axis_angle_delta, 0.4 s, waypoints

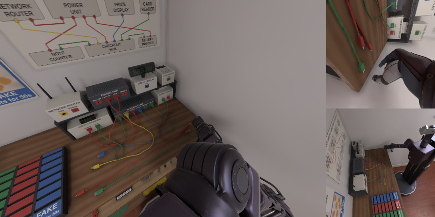R 167 -530 66, -22 -67 -71, 95 -31 0, 16, tips 12 19 105, 12 59 105, 5 36 62, -8 34 55, -18 32 50. Base. Head -52 45. Camera 99 -67 623, 44 -56 -71, -79 -61 0

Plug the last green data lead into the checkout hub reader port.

position: 0.3 -0.3 -5.6; rotation: -0.28 0.52 0.80 0.5; gripper: 1.6; thumb: 0.0 0.0 0.0; index: 0.0 0.0 0.0; middle: 0.0 0.0 0.0; ring: 0.0 0.1 -0.1; little: 0.1 0.0 0.0
base: 0.0 0.0 0.0
head: 0.1 0.0
